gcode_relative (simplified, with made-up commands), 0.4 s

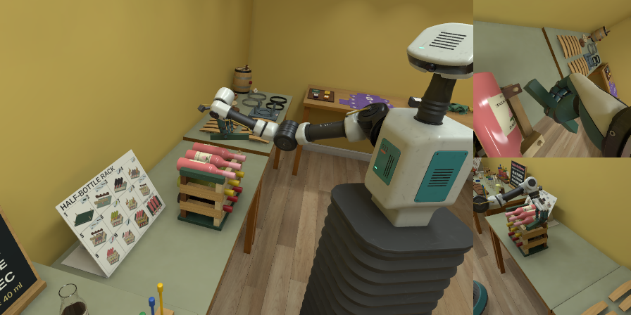R 447 -648 284, -22 11 -97, 9 -99 -13, 18, tips 15 30 125, 21 64 126, 3 62 125, -12 60 122, -27 59 109. Base. Camera 612 674 902, -15 -86 -48, -99 13 7

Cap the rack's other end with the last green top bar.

G91 G1 X20.2 Y27.4 Z-2.1 A-1.7 B-1.5 C-14.6 S3.4
